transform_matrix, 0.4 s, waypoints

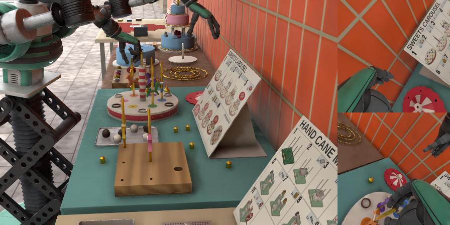R 371 196 165, 7 6 -100, 83 54 9, 16, tips 14 26 125, 23 57 125, 6 57 125, -10 40 66, -22 39 60. L 656 298 260, -1 0 -100, -98 20 1, 96, tips 15 12 123, 21 -106 124, 4 -106 125, -13 -107 122, -28 -104 102. Base. Camera 858 -1389 573, -19 91 -37, 98 20 -1
right matrix: -0.546 0.835 0.069 0.371 0.837 0.543 0.064 0.196 0.016 0.092 -0.996 0.165; gripper: 0.016; thumb: 0.014 0.026 0.125; index: 0.023 0.057 0.125; middle: 0.006 0.057 0.125; ring: -0.010 0.040 0.066; little: -0.022 0.039 0.060
left matrix: -0.200 -0.980 -0.005 0.656 -0.980 0.200 0.001 0.298 0.000 0.005 -1.000 0.260; gripper: 0.096; thumb: 0.015 0.012 0.123; index: 0.021 -0.106 0.124; middle: 0.004 -0.106 0.125; ring: -0.013 -0.107 0.122; little: -0.028 -0.104 0.102
base: 0.000 0.000 0.000

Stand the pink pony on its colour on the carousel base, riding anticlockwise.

right matrix: -0.539 0.839 0.070 0.374 0.842 0.535 0.063 0.191 0.015 0.093 -0.996 0.223; gripper: 0.006; thumb: 0.015 0.036 0.125; index: 0.024 0.056 0.125; little: -0.021 0.039 0.059
left matrix: -0.200 -0.980 -0.005 0.656 -0.980 0.200 0.001 0.297 0.000 0.005 -1.000 0.260
